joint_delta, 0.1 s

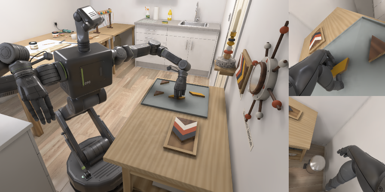R joints 126 88 -73 132 -84 97 -136, 332 -340 258, 0 0 -100, 100 0 0, 96, tips 15 -12 123, 21 106 124, 4 106 125, -13 107 122, -28 104 102. L joints 52 90 -56 96 124 -63 -70, 394 439 14, 0 0 -100, -44 90 0, 22, tips 17 -21 107, 17 -72 108, 7 -44 74, -10 -40 66, -22 -39 59. Torso joints 213. Base. Camera 964 -464 663, -59 61 -53, 71 71 2

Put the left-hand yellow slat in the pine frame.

L500500500500500500500494t501494499i501505500m500500500r500500500l501500500 B500500500
